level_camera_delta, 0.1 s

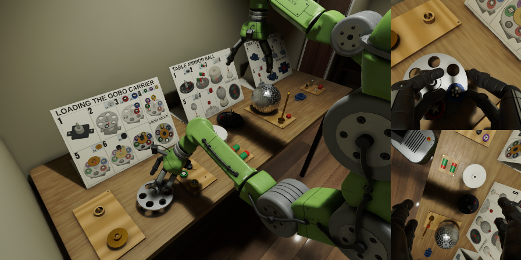R 202 330 832, -2 100 -1, -91 -1 41, 126, tips 18 -74 147, 18 74 147, -18 74 147, -18 -74 147. L -122 635 544, -56 83 -3, -6 0 100, 37, tips 18 27 147, 18 -26 146, -18 -24 146, -18 24 146. Base. Camera 699, 1 61 79, 100 -2 0

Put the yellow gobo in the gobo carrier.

R500500500 L500500500t500500500i500500500m500498501r500503501 B500500500
